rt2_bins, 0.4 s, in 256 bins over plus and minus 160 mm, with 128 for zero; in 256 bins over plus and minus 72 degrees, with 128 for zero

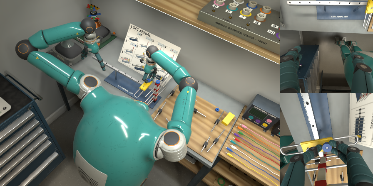R 450 151 150, 0 0 -100, 100 -8 0, 19, tips 0 -19 145, 12 14 146, -12 19 147. L 215 378 333, 0 0 -100, 0 -100 0, 126, tips 0 75 145, 12 -74 147, -12 -74 147. Base. Camera -361 -315 1186, 52 34 -78, 60 -80 6

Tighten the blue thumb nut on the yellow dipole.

0 128 128 128 128 128 128 186 128 124 128 128 136 128 128 131 128 128 128 128 128 128 128 0 128 128 128 128 128 128 128 128 128 128 128 128
